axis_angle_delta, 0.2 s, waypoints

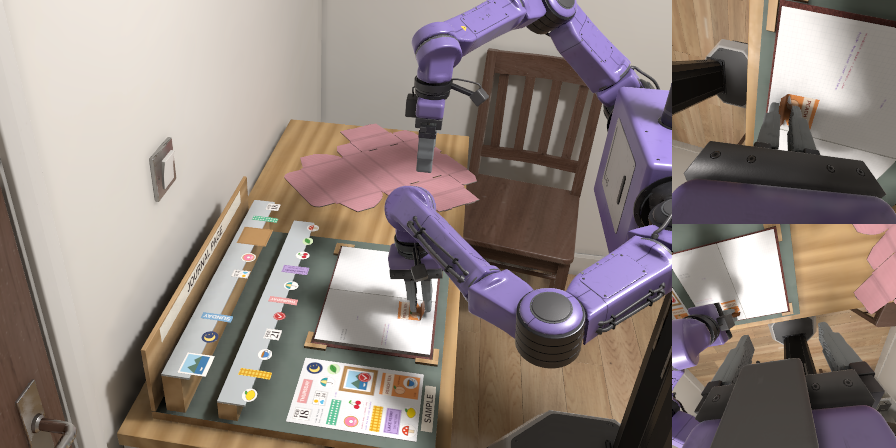R 489 10 276, 0 0 -100, 0 -100 0, 94. L 467 190 52, -17 1 -99, 99 0 -17, 16. Base. Camera 455 1256 919, 14 -82 -55, -98 -18 2

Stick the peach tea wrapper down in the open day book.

right position: -0.1 0.0 0.0; rotation: -0.15 -0.98 0.16 0.1
left position: -1.6 0.0 -0.1; rotation: -0.02 -1.00 0.00 5.3
base: 0.0 0.0 0.0
